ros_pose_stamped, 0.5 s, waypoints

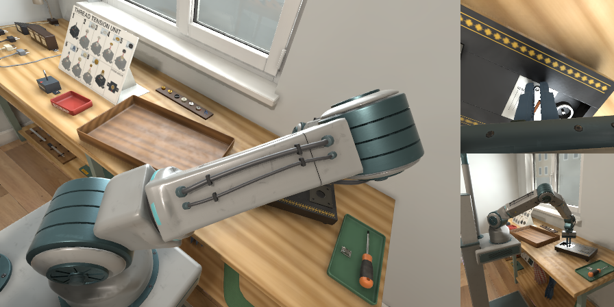R 569 -158 64, 0 -1 -100, -78 62 0, 7. Base. Camera 3 -196 662, 66 29 -69, 55 -81 18
pose: {position: {x: 0.5691, y: -0.1583, z: 0.0638}, orientation: {x: 0.434, y: -0.901, z: 0.002, w: 0.003}}
gripper: {position: 0.0075}
base: {forward: 0.0000, left: 0.0000, turn_left: 0.000}

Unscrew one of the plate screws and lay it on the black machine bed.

pose: {position: {x: 0.5691, y: -0.1584, z: 0.0638}, orientation: {x: 0.848, y: -0.530, z: -0.001, w: 0.003}}
gripper: {position: 0.0000}
